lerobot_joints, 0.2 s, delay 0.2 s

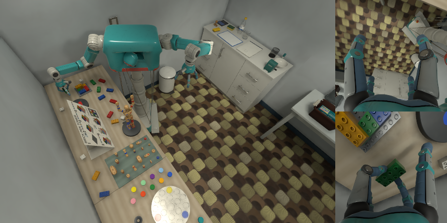R joints -20 25 54 97 32 -103 1, 98 -662 77, 1 0 -100, 63 -78 1, 25, tips 0 -20 122, 81 0 120, 0 18 123, -83 0 119. L joints 86 75 -51 95 -74 115 -46, 431 353 517, 0 0 -100, -1 -100 0, 126, tips 0 73 123, 73 0 123, 0 -73 123, -73 0 123. Torso joints 567. Base. Camera 1194 79 1321, -53 12 -84, 12 99 7
{"right_j1.pos": -20.1, "right_j2.pos": 25.2, "right_j3.pos": 54.1, "right_j4.pos": 96.6, "right_j5.pos": 32.1, "right_j6.pos": -103.5, "right_j7.pos": 1.2, "right_grip.pos": 20, "right_thumb_x.pos": 0.0, "right_thumb_y.pos": -20.2, "right_thumb_z.pos": 122.1, "right_index_x.pos": 81.3, "right_index_y.pos": 0.0, "right_index_z.pos": 119.8, "right_middle_x.pos": 0.0, "right_middle_y.pos": 18.1, "right_middle_z.pos": 122.6, "right_ring_x.pos": -82.7, "right_ring_y.pos": 0.0, "right_ring_z.pos": 118.5, "left_j1.pos": 86.4, "left_j2.pos": 74.9, "left_j3.pos": -50.8, "left_j4.pos": 95.0, "left_j5.pos": -73.6, "left_j6.pos": 114.7, "left_j7.pos": -46.0, "left_grip.pos": 100, "left_thumb_x.pos": 0.0, "left_thumb_y.pos": 72.7, "left_thumb_z.pos": 123.1, "left_index_x.pos": 72.8, "left_index_y.pos": 0.0, "left_index_z.pos": 123.1, "left_middle_x.pos": 0.0, "left_middle_y.pos": -72.8, "left_middle_z.pos": 123.1, "left_ring_x.pos": -72.8, "left_ring_y.pos": 0.0, "left_ring_z.pos": 123.1, "t1.pos": 566.7, "forward.pos": 0.0, "left.pos": 0.0, "turn_left.pos": 0.0}

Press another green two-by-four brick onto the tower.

{"right_j1.pos": -32.1, "right_j2.pos": 18.9, "right_j3.pos": 45.1, "right_j4.pos": 116.2, "right_j5.pos": 37.3, "right_j6.pos": -103.4, "right_j7.pos": 19.1, "right_grip.pos": 8, "right_thumb_x.pos": 0.0, "right_thumb_y.pos": 3.4, "right_thumb_z.pos": 107.3, "right_index_x.pos": 85.4, "right_index_y.pos": 0.0, "right_index_z.pos": 116.8, "right_middle_x.pos": 0.0, "right_middle_y.pos": -16.4, "right_middle_z.pos": 96.4, "right_ring_x.pos": -75.3, "right_ring_y.pos": 0.0, "right_ring_z.pos": 121.5, "left_j1.pos": 86.3, "left_j2.pos": 74.8, "left_j3.pos": -50.8, "left_j4.pos": 95.1, "left_j5.pos": -73.7, "left_j6.pos": 114.6, "left_j7.pos": -46.0, "left_grip.pos": 100, "left_thumb_x.pos": 0.0, "left_thumb_y.pos": 72.7, "left_thumb_z.pos": 123.1, "left_index_x.pos": 72.8, "left_index_y.pos": 0.0, "left_index_z.pos": 123.1, "left_middle_x.pos": 0.0, "left_middle_y.pos": -72.8, "left_middle_z.pos": 123.1, "left_ring_x.pos": -72.8, "left_ring_y.pos": 0.0, "left_ring_z.pos": 123.1, "t1.pos": 567.7, "forward.pos": 0.0, "left.pos": 0.0, "turn_left.pos": 0.0}
